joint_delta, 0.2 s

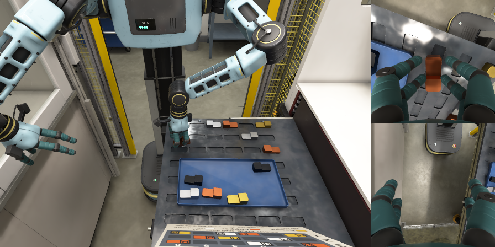R joints 109 -11 136 72 52 80 45, 491 -326 234, -27 21 -94, -2 97 23, 112, tips 19 -66 131, 19 66 131, -19 66 131, -19 -66 131. L joints 79 24 -118 108 -113 61 -75, 347 46 83, 1 -5 -100, -98 -21 0, 36, tips 19 27 131, 19 -26 131, -19 -20 131, -19 21 130. Torso joints 811. Base. Camera 910 37 721, -71 5 -70, 8 100 -1

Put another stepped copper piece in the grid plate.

Rt500500500i500500500m500500500r500500500 L486461474463503466330501t500500500i500499500m500514495r500486495 B500500500
